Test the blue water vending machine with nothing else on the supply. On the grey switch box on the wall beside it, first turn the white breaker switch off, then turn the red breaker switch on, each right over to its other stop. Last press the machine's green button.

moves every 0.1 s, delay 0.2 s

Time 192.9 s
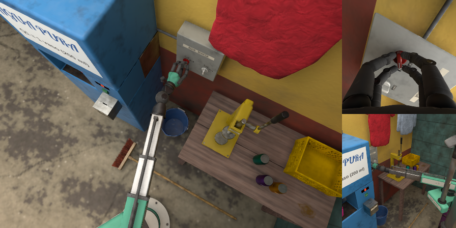C574 R518769399548512587464413532009t518486647i518512645m482515646r482489646e483762321

R471517472489499497500m500504500
R466519471487498497500i500503501
R463520471487497496500
R462519473487497497500
R461518474488497497500
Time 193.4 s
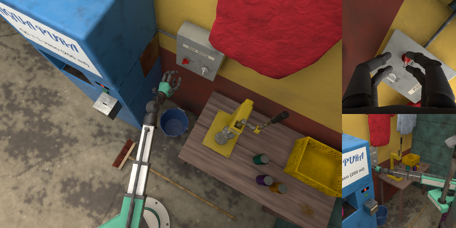C574 R502777382548525584457423547030t518476647i518523647m482524646r482476647e468762304

R460517474488496497500
R459516473489496497500
R459515473489496496500
R458513474490496496500
R458512474491496496500
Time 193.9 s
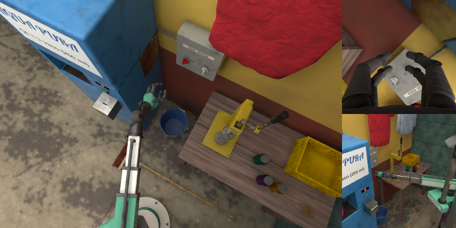C574 R480787367544540580449438559031t518476647i518523647m482524646r482476647e450762291

R458511473491495496500
R458510473492495496500
R457508474493495496500
R456508476493495496500
R455508479493495496500
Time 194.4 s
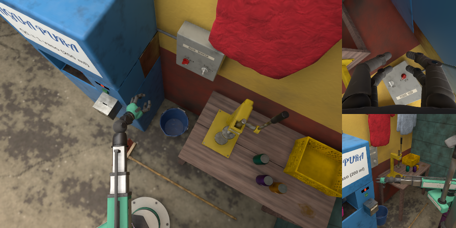C574 R459792353541549576440452564031t518476647i518523647m482524646r482476647e435762281

R454507482493494496500
R452507487494493496500
R451507492494493496500
R450507500494493497500
R451506508495493498500
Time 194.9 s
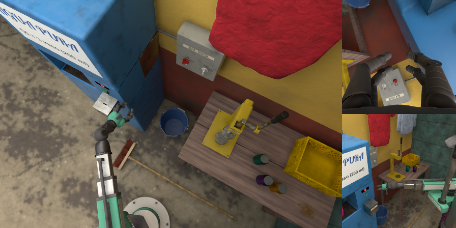C574 R430796341537556574428467561031t518476647i518523647m482524646r482476647e411762272

R453506515495493498500
R455506520496492498500
R459505521496493498500
R466504519497494499500
R473503516497495500500
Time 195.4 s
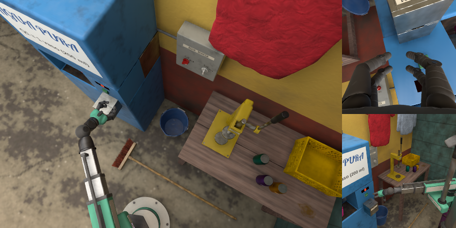C574 R405799347531561573420475554031t518476647i518523647m482524646r482476647e395762278

R480502512498496500500
R486501508499497499500
R491501504
R496501502
hold
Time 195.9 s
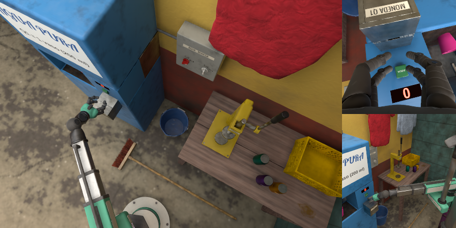C574 R391801355526564573415480548031t518476647i518523647m482524646r482476647e384762287

hold
hold
R503499503t500505500i500495500m500496500r500505500
R505499507
R507498511501500500500t500505500i500495500m500496500r500505500
R508497513t500505500i500495500m500496500r500505500
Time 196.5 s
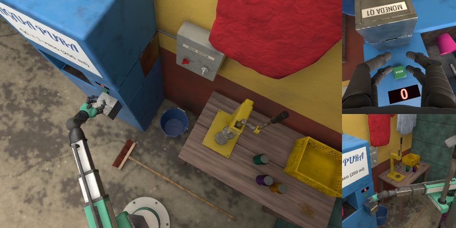C574 R391801356526563573415480548027t518478647i518522647m482523646r482478647e385762289

R509498513501500500500t500505500i500495500m500496500r500505500
R508498512t500505500i500495500m500496500r500505500
R506499510501500499500t500505500i500495500m500496500r500505500
R505499508t500505500i500495500m500496500r500505500
R504500507t500505500i500495500m500496500r500505500
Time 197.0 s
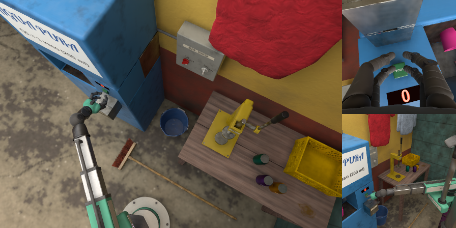C574 R395800363526562574415479547012t518486647i518515647m482517646r482485647e388762295

R503500506t500505500i500495500m500496500r500505500
R502500505t500505500i500495500m500496500r500506500
R503500506t501505500i500495500m500496500
Ri500495500m500495500r500506500
Rm500495500
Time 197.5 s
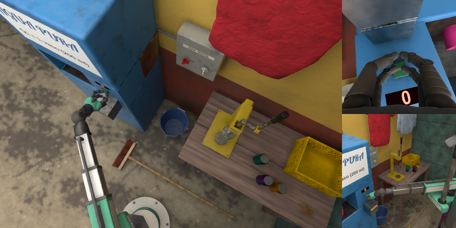C574 R396800365526562574415479548000t518493647i518509647m482512646r482489647e389762296

Ri500496499m500495500
Rt500503499i500495498m500499500r500504499
Rt500505498i500493497m500498499r500506498
R500501501t500496500i500502499m500506500r500498499
R497501493t500480500i500519500m500521501r500482500
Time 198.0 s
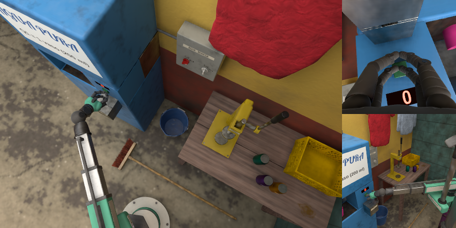C574 R397800365527562574415479548000t519494647i518507648m482506646r482492647e389762296

R492500478t500473499i500530499m500530500r500471500
R487500464t500474499i500528499m500527500r500472500
R485500457t500483499i500518499
R485500455
R486501458t500497500
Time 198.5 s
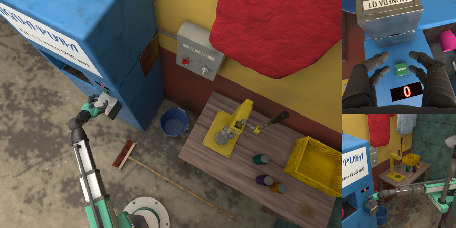C574 R392800351526562574414479547054t519465647i518535647m482536647r482465647e385762282

R488501465
R491501476
R494501485
R497501493
hold
